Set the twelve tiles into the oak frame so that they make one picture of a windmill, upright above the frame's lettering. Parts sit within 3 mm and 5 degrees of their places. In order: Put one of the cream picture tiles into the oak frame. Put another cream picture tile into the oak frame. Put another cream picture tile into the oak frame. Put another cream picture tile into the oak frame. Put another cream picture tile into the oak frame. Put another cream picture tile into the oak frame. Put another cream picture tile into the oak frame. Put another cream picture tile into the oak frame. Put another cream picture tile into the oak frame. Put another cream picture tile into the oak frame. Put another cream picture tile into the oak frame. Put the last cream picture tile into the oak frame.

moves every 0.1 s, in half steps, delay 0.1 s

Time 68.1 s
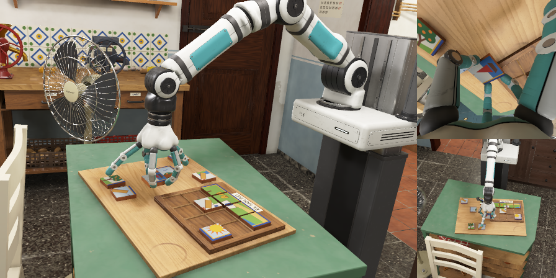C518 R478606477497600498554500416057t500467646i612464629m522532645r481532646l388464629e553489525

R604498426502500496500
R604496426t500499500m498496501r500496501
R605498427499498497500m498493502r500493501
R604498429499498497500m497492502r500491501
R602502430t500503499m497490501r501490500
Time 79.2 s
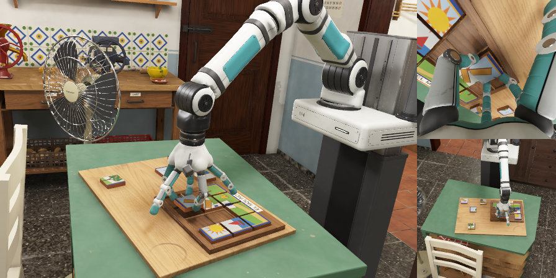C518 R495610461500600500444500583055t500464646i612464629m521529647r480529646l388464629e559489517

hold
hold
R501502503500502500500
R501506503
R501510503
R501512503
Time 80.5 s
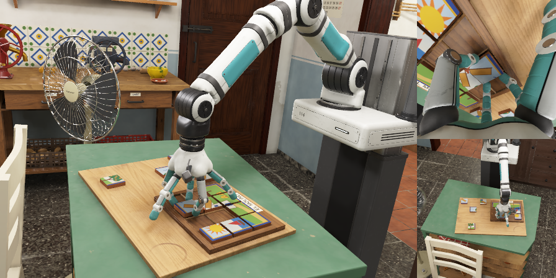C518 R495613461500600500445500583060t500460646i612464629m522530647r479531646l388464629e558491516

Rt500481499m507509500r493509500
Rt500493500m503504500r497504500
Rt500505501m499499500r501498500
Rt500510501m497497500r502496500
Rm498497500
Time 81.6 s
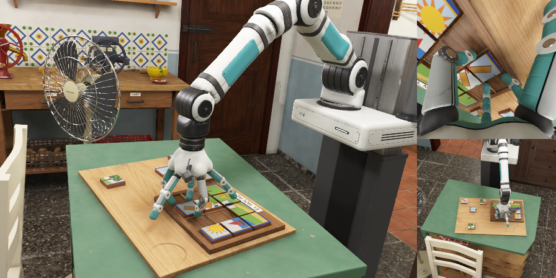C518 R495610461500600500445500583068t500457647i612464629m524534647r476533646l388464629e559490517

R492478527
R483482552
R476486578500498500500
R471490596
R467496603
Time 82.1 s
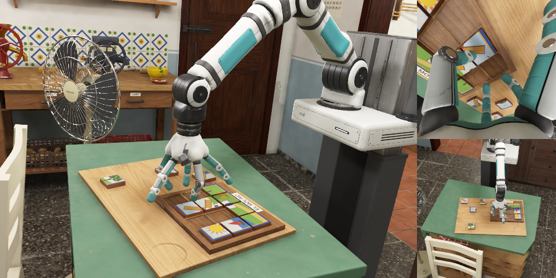C518 R491606475500600500444500583068t500457647i612464629m524533647r476533646l388464629e557484525

R466498605500498500500
R466498604
R466500604500498500500
R468502605
R469508599502498501500
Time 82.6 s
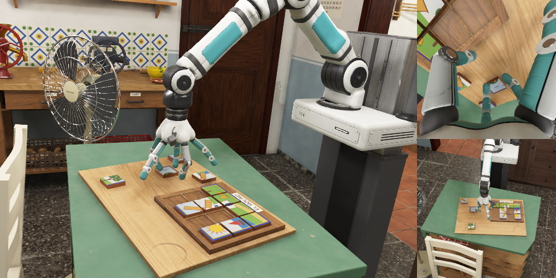C518 R481606503500600499442501582068t500457647i612464629m524533647r476533646l388464629e553481539

R472516589
R482520563500498500500
R490518535
R496510516
R499504506
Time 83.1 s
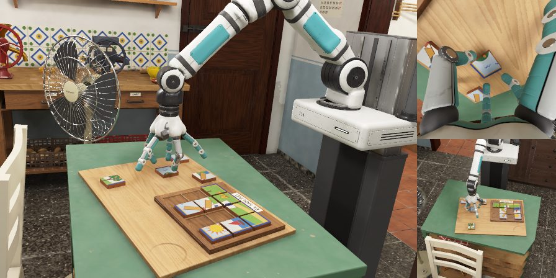C518 R475611521500600500441501581068t500457647i612464629m524533647r476533646l388464629e549482545

hold
hold
hold
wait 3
R502500501
hold
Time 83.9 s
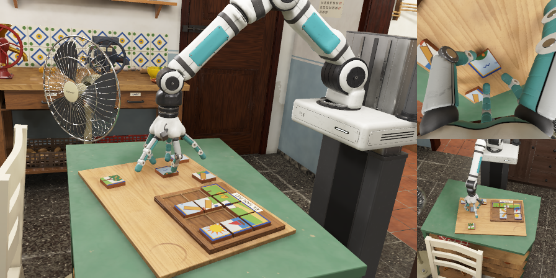C518 R475612521500600500441500581068t500457647i612464629m524533647r476533646l388464629e549483544

R502498501
hold
R502498501
R502504501
R502510501
R502516501
R501518503
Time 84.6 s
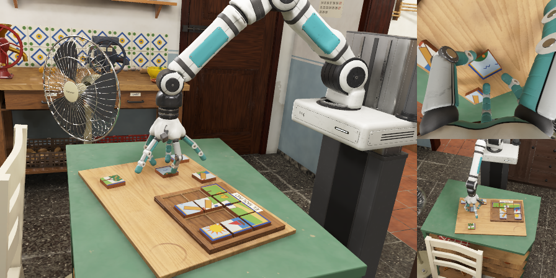C518 R475614521500600500441500581068t500457647i612464629m524533647r476533646l388464629e548484544

R501514503
R502506501
R502502501
hold
hold
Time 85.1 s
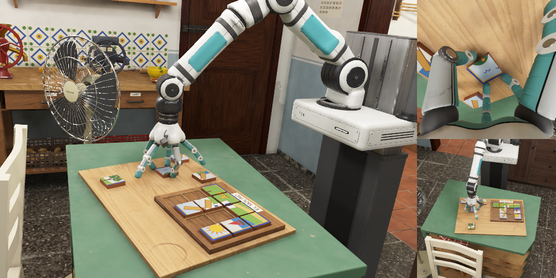C518 R475616521500600500441500581068t500457647i612464629m524533647r476533646l388464629e547485544

hold
Rt500509500m496495500r504495500
hold
Rt500507500
Rt500504500m498497500r502497500
Rt500506499m497495499r503495500
Rt500508498m496493498r504493499
Rt500509497m495491497r505491498
Rt500510496m495490496r505490497
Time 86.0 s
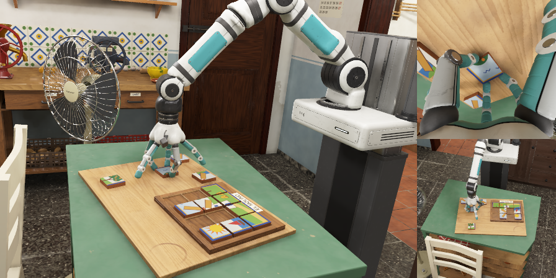C518 R475616521500600500441500581055t500464647i612464629m521529647r479529647l388464629e547485544

Rt500512495m494489496r505489496
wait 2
R502482501
R503466499500498500500
R505460491500490500500
R506462476500478500500
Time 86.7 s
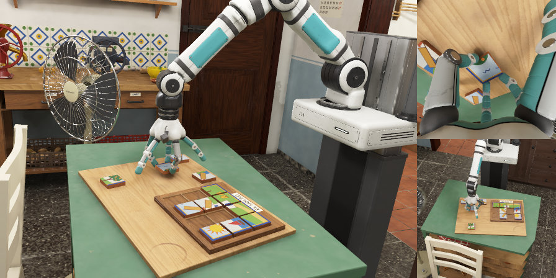C518 R476611520500600500439500579055t500463647i612464629m520528647r479528647l388464629e550482544

R511470449500454500500
R518476425500432500500
R523486408500416500500
R526494398499408502500
R527500396498406499500
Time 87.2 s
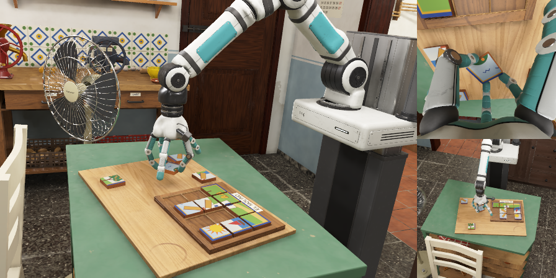C518 R481606495500600500401500515055t500463647i612464629m520528647r479528647l388464629e554482535

R524500397498406499500
R525506404498410499500
R522510414497420501500
R515514442499444502500
R508512468500468500500
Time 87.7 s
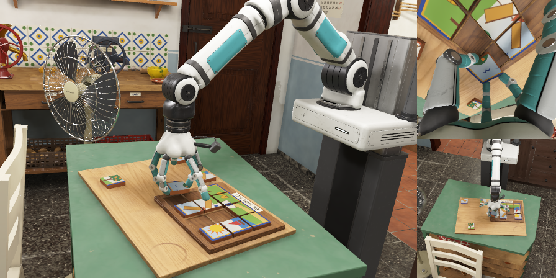C518 R486609473500600501415500448055t500463647i612464629m520528647r479528647l388464629e555488523

R504508488498486499500
R502502496
hold
R501498503500500500500
hold
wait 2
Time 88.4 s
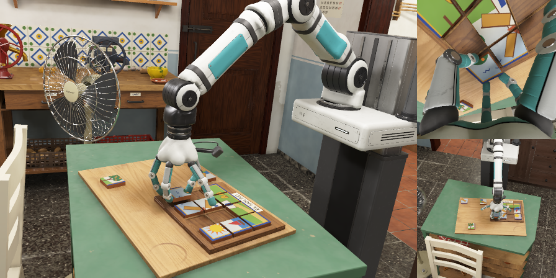C518 R487610472500600500417500445055t500463647i612464629m520528647r479528647l388464629e555490522

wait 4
R501500503500498500500
R501504503
R501510503
R501512503
R499508502
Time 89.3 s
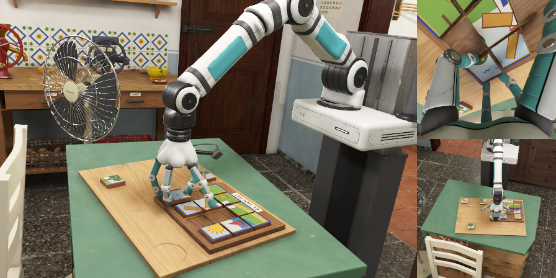C518 R487613472500600500417500444055t500463647i612464629m520528647r479528647l388464629e554491521

hold
R501498503
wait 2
R501498503
Rt500492500m503504500r497504500
Rt500487499m505507500r495507500
Rt500483499m507509500r493510500
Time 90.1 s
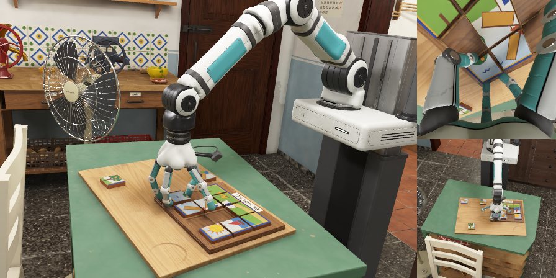C518 R486613472500600500417500444063t500457647i612464629m522531647r477530647l388464629e554492521

Rt500493500m504505500r496505500
Rt500503500m500500499r500500499
Rt500508501m498498500r502497500
Rt500507500m498498500
hold
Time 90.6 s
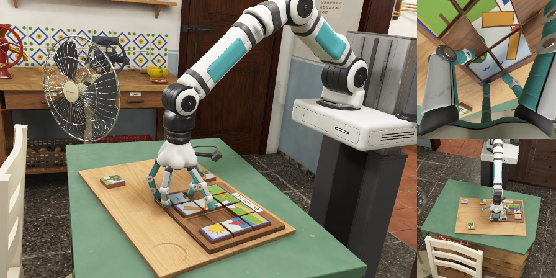C518 R486613472500600500417500444068t500456647i612464629m524534647r475533647l388464629e554492521

Rr501499500
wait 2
R501484503
R500472504
R491470509500510500500
R476476514500524500500
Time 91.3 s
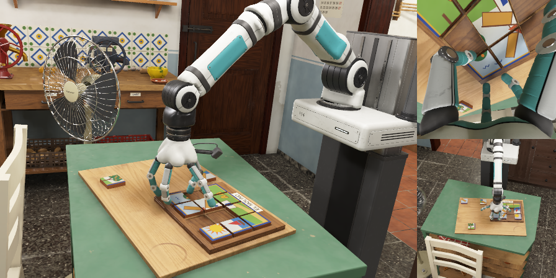C518 R486609472500600500417500445067t500457647i612464629m524533647r476533647l388464629e554490522

R451482528500546500500
R427488542500566500500
R411492552500582500500
R404496555500590500500
R402500556499592502500
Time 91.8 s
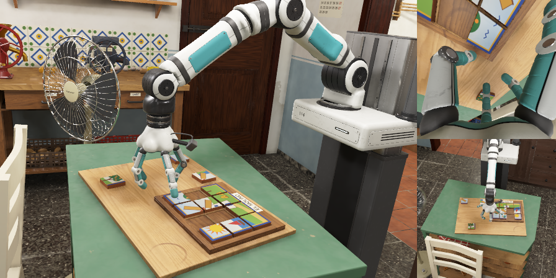C518 R465606483501600500400501509067t500457647i612464629m524533647r476533647l388464629e545498527

R402502556499592502500
R408508552500586500500
R420516547502578501500
R442518535501556503500
R467516519499532502500
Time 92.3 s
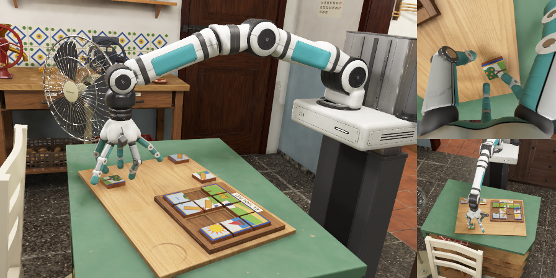C518 R443609495501600500431500572067t500457647i612464629m524533647r476533647l388464629e533521533

R485510510499514502500
R495506504501506503500
hold
hold
hold
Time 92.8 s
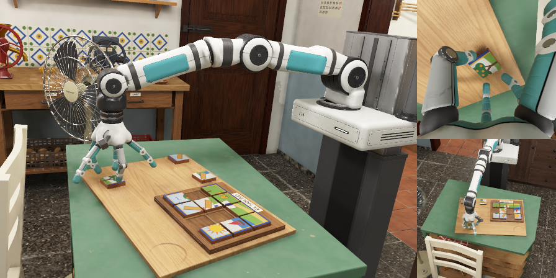C518 R440611497500600500439500579067t500457647i612464629m524533647r476533647l388464629e532525533

hold
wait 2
R504498502
hold
hold
R502504501
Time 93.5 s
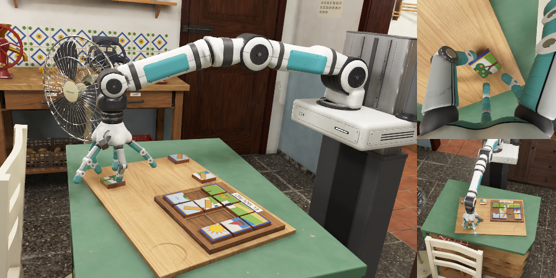C518 R440611497500600500439500579067t500457647i612464629m524533647r476533647l388464629e532525533

R502510501
R504516502
R504516502
R503512504
R501506503
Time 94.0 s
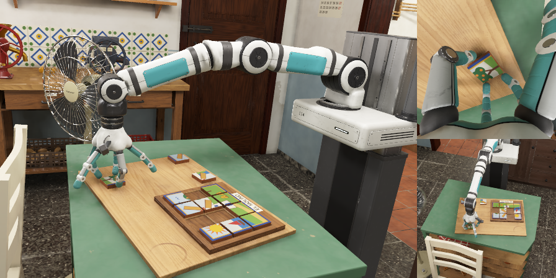C518 R440616497500600500439500579067t500457647i612464629m524533647r476533647l388464629e532527533

hold
hold
R504498502
hold
Rt500509500m496495500r504495500
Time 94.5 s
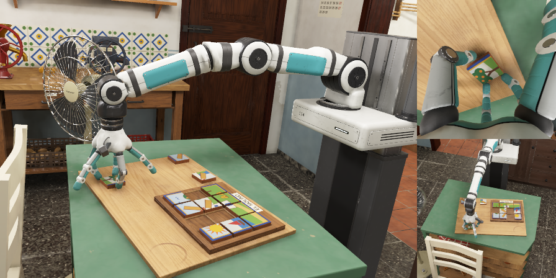C518 R440616497500600500439500579067t500457647i612464629m524533647r476533647l388464629e532528533

hold
Rt500507500
Rt500504500m498497500r503497499
Rt500506499m498495499r504495498
Rt500508498m497493499r505493497
Rt500509497m496491498r505491496
Rt500510496m495490497r505490496
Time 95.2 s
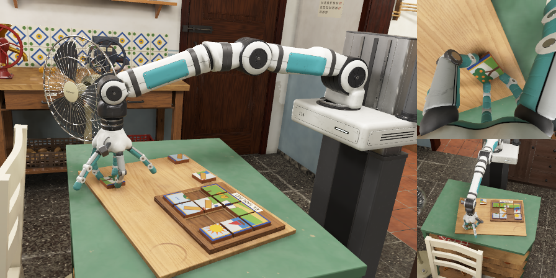C518 R440616497500600500439500579056t500464647i612464629m521529647r480530647l388464629e532528533

Rt500512496m495489497r505489496
hold
hold
R502482501
R504466502500498500500
R509458500500490500500
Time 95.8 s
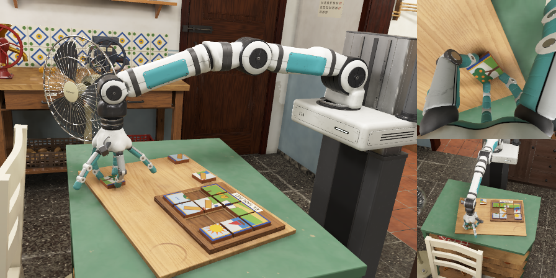C518 R440614497500600500439500579055t500463647i612464629m521528648r480529646l388464629e532526533

R519458499500476500500
R534464491500452500500
R550472488502430501500
R562484486501416503500
R567494486501406503500
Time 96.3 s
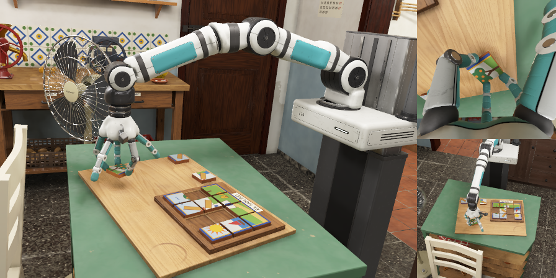C518 R450605494498600500407498538055t500463647i612464629m521528648r480529646l388464629e539506532

R568498484501404503500
R566498483500404504500
R568496484498402504500
R567496486499402502500
R566498483499402502500
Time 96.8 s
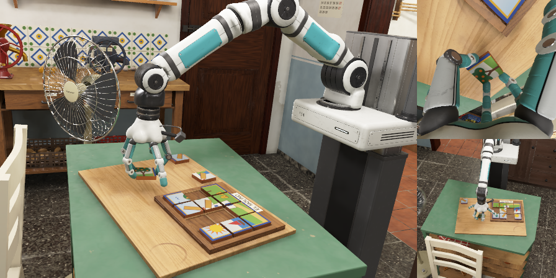C518 R469605489495600497415495448055t500463647i612464629m521528648r480528646l388464629e549490531

R566498483497404501500
R567496486497404501500
R567496486497402501500
R565500485496402500500
R566502483496404500500
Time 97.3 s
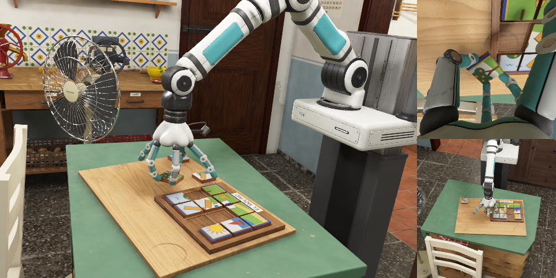C518 R487605484499600492491492401055t500463647i612464629m521528648r480528646l388464629e557481531

R562506486496408498500
R554510488496418498500
R539512491498442499500
R522512496498466499500
R512508499498484499500
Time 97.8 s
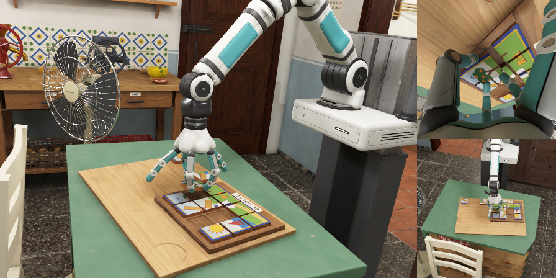C518 R500609480505599491553490416055t500463647i612464629m521528648r480528646l388464629e560479529

R504504502
R501500503500500500500
R501498503
hold
hold
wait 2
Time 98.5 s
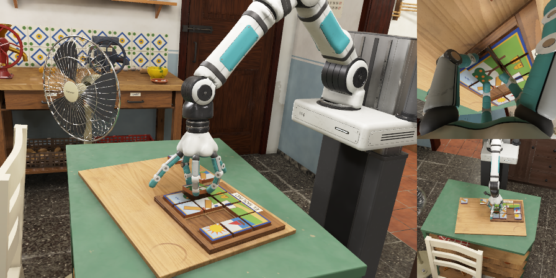C518 R500609480506599491555490417055t500463647i612464629m521528648r480528646l388464629e560480528

hold
R498496504
hold
R501498503
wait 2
R501500503
R501504503
R502508501
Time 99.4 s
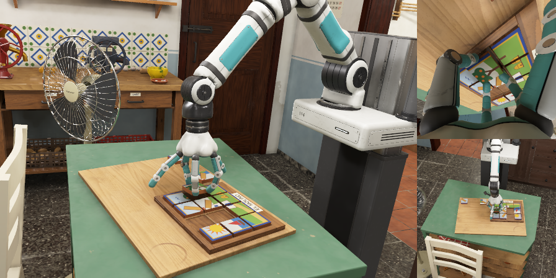C518 R500610480506599491555490417055t500463647i612464629m521528648r480528646l388464629e559480528

R502510501
R501508503
R503504504
hold
R501498503
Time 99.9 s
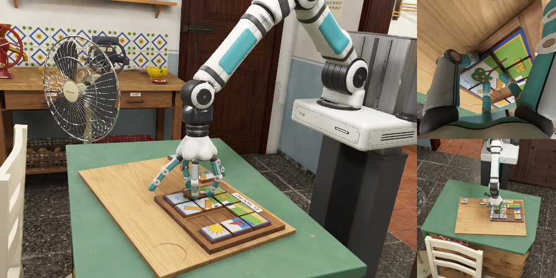C518 R500612480506599491555489417055t500463647i612464629m521528648r480528646l388464629e559481528

hold
hold
Rt500492500m503505500r497504500
Rt500487499m505508500r495507500
Rt500483499m507509500r493509500
Rt500493499m504505500r496505500
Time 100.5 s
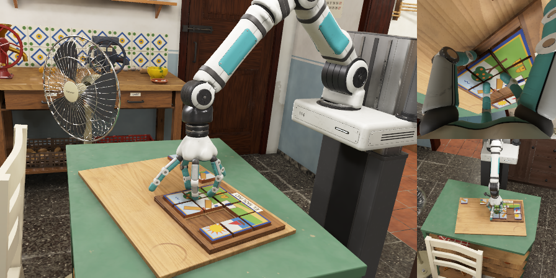C518 R500612480506599491555490417076t500449647i612464629m526535648r475535646l388464629e559481528

Rt500503500m500499499r500500501
Rt500508500m498497499r502497500
Rt500507500
hold
hold
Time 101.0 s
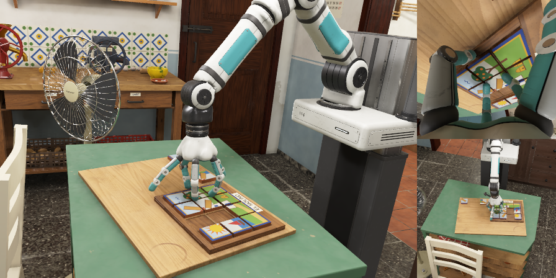C518 R500612480506599491555490417068t500457647i612464629m525533647r476533646l388464629e559481528

hold
R501484503
R502472505
R504474518502498501500
R507480538
R511486572504496505500
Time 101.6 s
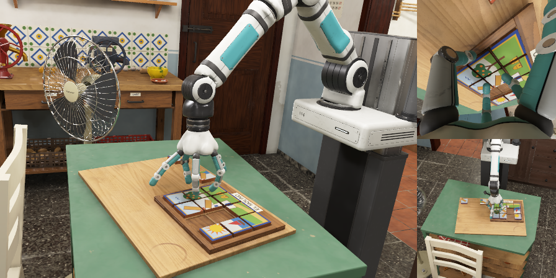C518 R501607484505600492555490417068t500457647i612464629m525533647r476533646l388464629e561477531

R516492604508494507500
R520504618508494507500
R520514615509496505500
R513518585507496504500
R507518549
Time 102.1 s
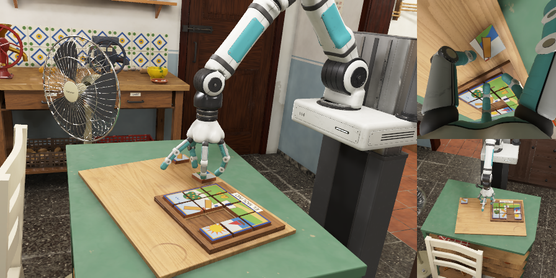C518 R505609512500600499560499420068t500457647i612464629m525533647r476533646l388464629e565470541

R504512522
R504506509502500501500
R503502504
hold
hold
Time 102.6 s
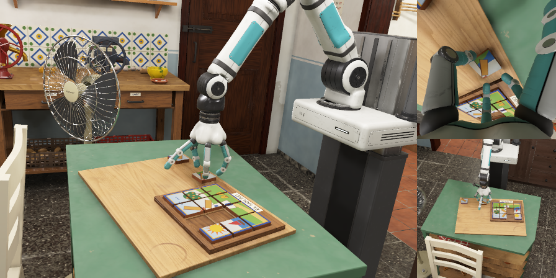C518 R505612515500600500560500420068t500457647i612464629m525533647r476533646l388464629e564470542

R499502502
R501508503
R501516503
R502520501
R502514501
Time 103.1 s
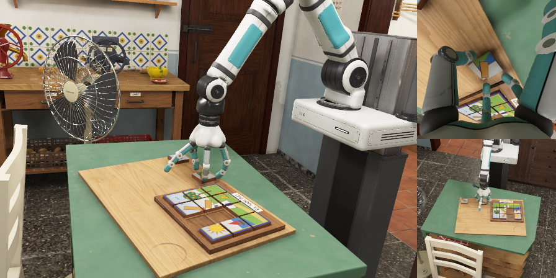C518 R505615515500600500560500420068t500457647i612464629m525533647r476533646l388464629e562472541

R501506503
R501502503
hold
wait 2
Rt500509500m496495500r504495500
hold
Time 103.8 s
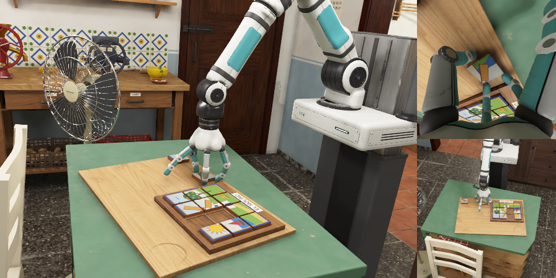C518 R505616515500600500560500420067t500457647i612464629m524533647r476533646l388464629e561472541

Rt500507500
Rt500504500m497497500r502497500
Rt500506499m496495499r503495499
Rt500508498m495493498r504493499
Rt500509497m494491497r504491498
Rt500511497m494490497r505490498
Rt500512496m494489496r505489497
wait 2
R501482503
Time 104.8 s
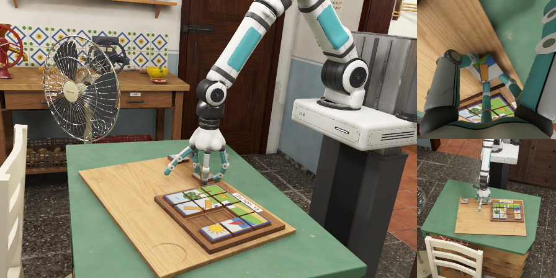C518 R505616515500600500560500420055t500464647i612464629m520529647r479529648l388464629e561472541

R502466501
R503458490500508500500
R504460475502520501500
R509466450502540501500
R512474427504558500500
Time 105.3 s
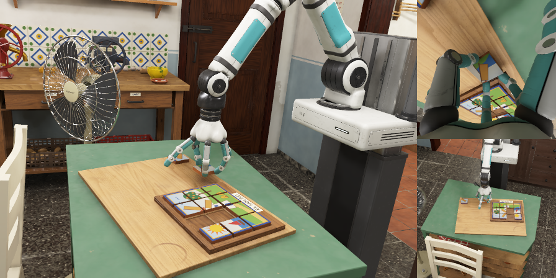C518 R506607511499600500550501414055t500463647i612464629m520529647r479528648l388464629e567468540

R514484415504568500500
R516494411504572500500
R516498407504576500500
R517498402504580500500
R518500400503582499500
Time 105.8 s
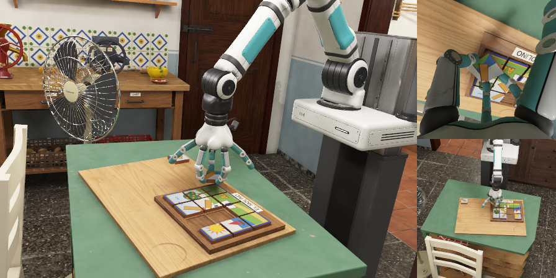C518 R510605486501600506485506401055t500463647i612464629m520529647r479528648l388464629e568474527

R518502400504580497500
R515506406504576497500
R514510412502572496500
R511512438501554498500
R507512465500532500500
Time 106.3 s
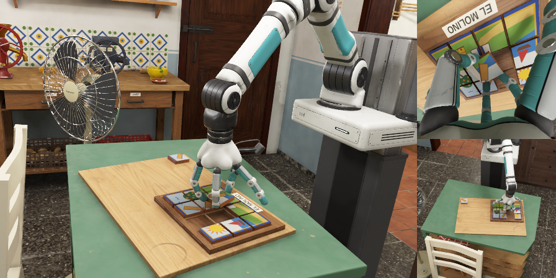C518 R514608458508599507422510438055t500463647i612464629m520529647r479528648l388464629e566485514

R503508486498514499500
R502504496498506499500
hold
hold
hold
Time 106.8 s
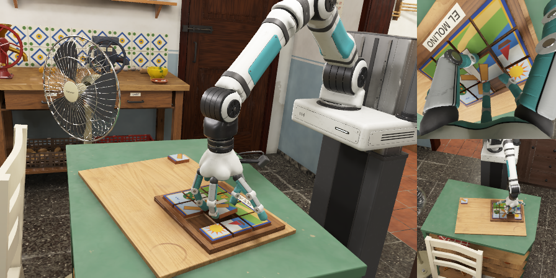C518 R515609456509599506418511444055t500463647i612464629m520529647r479528648l388464629e566487513

R499500502
R499506502
R499510502
R501512503
R501508503
R501504503
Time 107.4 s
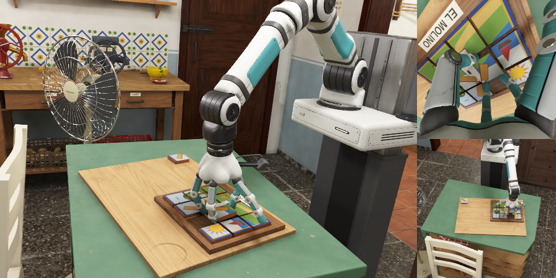C518 R515612456509599506418511444055t500463647i612464629m520529647r479528648l388464629e565488512

hold
hold
hold
Rt500489500m504506500r496506500
Rt500484499m507509500r493509500
Rt500481498
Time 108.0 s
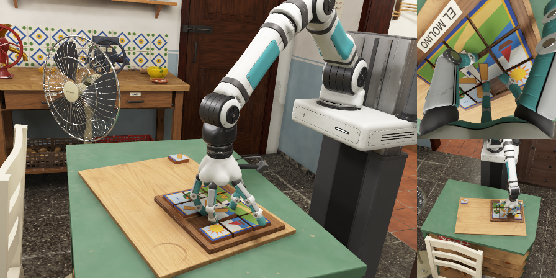C518 R515612456509599506418510444066t500455647i612464629m523532647r477532648l388464629e565488512

Rt500494500m503504500r496506500
Rt500506501m499498500r498502500
Rt500510501m496494500r500499500
Rt500508500r501496501
Rm498498500r502493501
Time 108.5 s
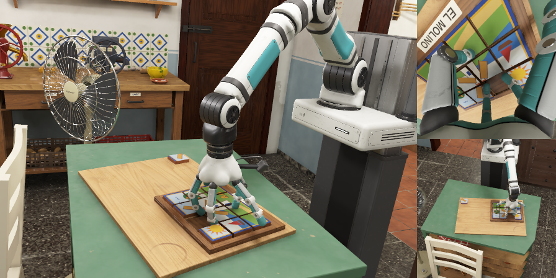C518 R515612455509599506418510444068t500455647i612464629m523532647r476534647l388464629e565488512

Rr503491501
Rm501501500r502495500
Rm501501500r500501499
Rm501501500r499506498
R501496503r498506498
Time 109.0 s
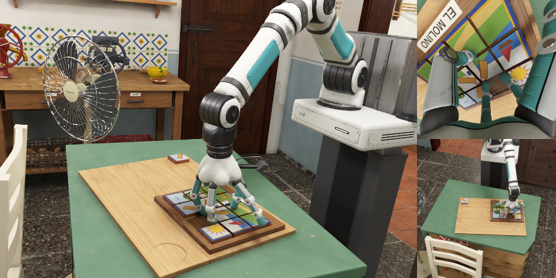C518 R515612456509599506418510444064t500457647i612464629m523532647r477530647l388464629e565488512

R501484503r499504499
R500472504r499501500
R497474514
R492480532499500502500
R481484560
